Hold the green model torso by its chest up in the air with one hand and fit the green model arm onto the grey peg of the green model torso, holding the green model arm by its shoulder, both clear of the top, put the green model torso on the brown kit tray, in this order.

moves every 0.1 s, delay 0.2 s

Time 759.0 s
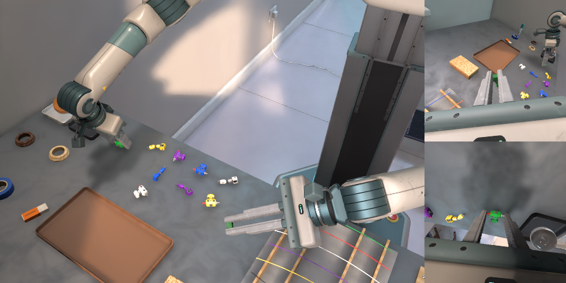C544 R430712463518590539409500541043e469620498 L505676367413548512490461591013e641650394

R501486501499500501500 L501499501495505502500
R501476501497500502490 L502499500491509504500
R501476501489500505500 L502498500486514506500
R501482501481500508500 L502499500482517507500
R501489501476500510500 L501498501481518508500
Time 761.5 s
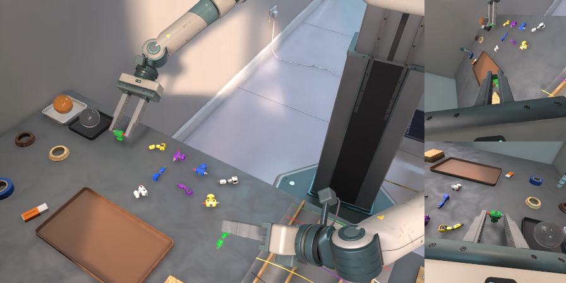C544 R430705463464549420409501542043e521636556 L505676367428548550568566533013e627631374

R501506500 L501499501
hold
hold
R501499501
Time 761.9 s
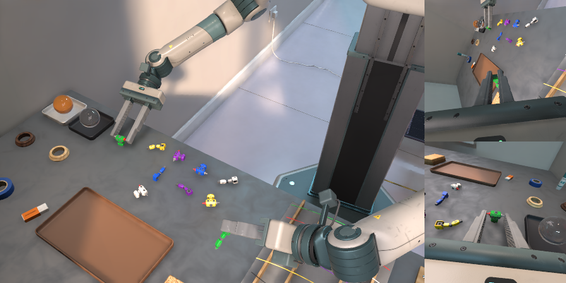C544 R430709463462542417409500542043e526644548 L505677367431550552568570523013e625629373

hold
R501499501500500500511
hold
hold
hold
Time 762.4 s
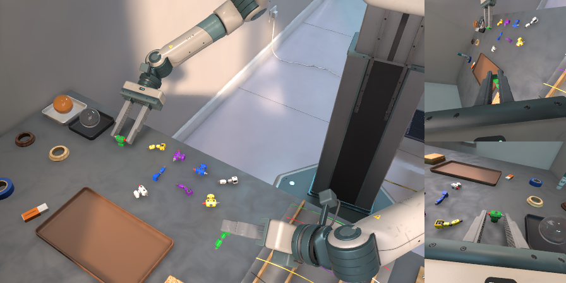C544 R430709463462542418409500542054e526643548 L505677367431550552568570523013e625629373

hold
R503490504
R505478510
R506475511501505498500
R504481508502511496500
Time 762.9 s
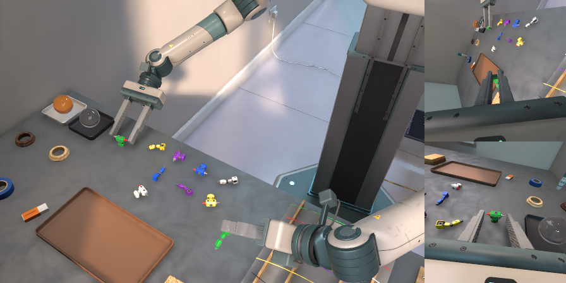C544 R431708463462543418409500542054e526643549 L505677367431550552568570523013e625629373

R503489503503515494500
R502492500502517494500
R501491496501515495500
R503494497500512495500
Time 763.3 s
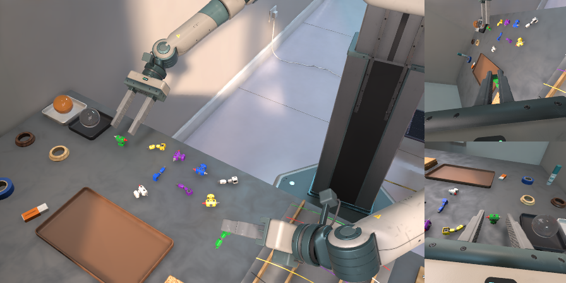C544 R431702466455547425415503553054e526635559 L505676367431550552568570523013e625629373

R503495499500509496500e424437504
R503499503501509496500e442454494
R502498503502509496500
R502498502502509496500e465475487
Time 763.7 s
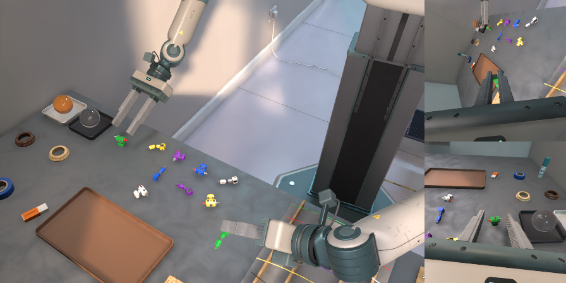C544 R432701465447550432424508565054e503614567 L505677367431550552568570523013e625629373

R501498501502509496500
R501499500502510496500e472484484
R500498499503516494500e466483477
R500498498504524490500
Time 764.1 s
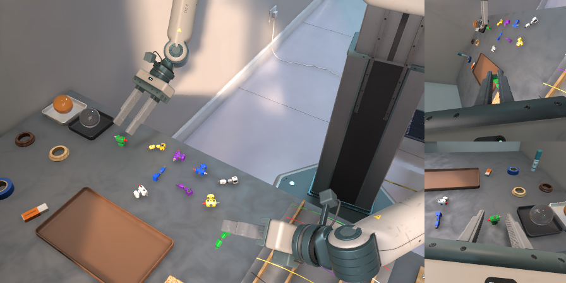C544 R432701465442554439432510573054e490604563 L505676367431550552568570523013e625629373

R500498498505531487500
R502499498506534486500
R503499498507535485500
R503499498506535485500
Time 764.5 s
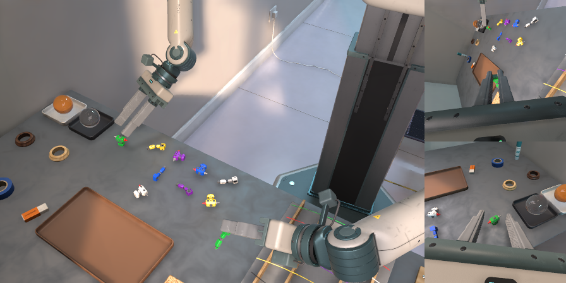C544 R431700464434564460458513590054e480599555 L505677367431550552568570523013e625630373

R503499497506535485500
R503499496506534485500
R503499496505532485500
R503499496504529487500
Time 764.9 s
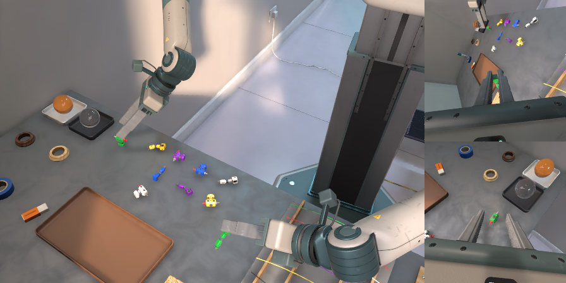C544 R432700464436577493501510599054e477607545 L505677367431550552568570523013e625630373

R503499497504524489500
R503498497503519492500
R502498498502512495500
hold
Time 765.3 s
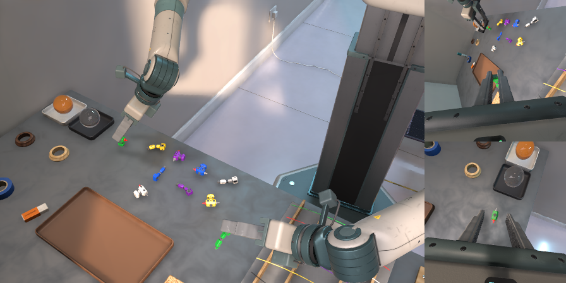C544 R432701462451585516535502594054e477617533 L505677367431550552568570523013e626630373

hold
R501499501
hold
hold
hold
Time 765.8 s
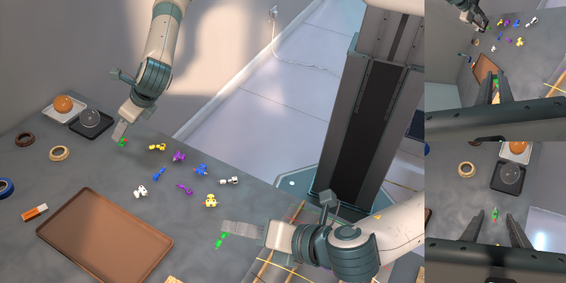C544 R432700462455587521542500591054e477620529 L505677367431550552568570523013e626630373

hold
R500498501
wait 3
R500504501500500500474
R499510502500499500500
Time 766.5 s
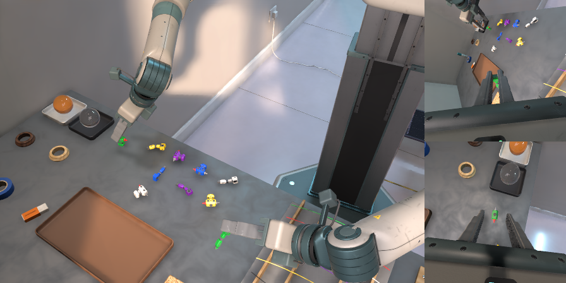C544 R432700462455587521542500591054e477620529 L505677367431550552568570523013e626630373

R497517502
R496520503500498500500
R497519502499498500500
R498514502
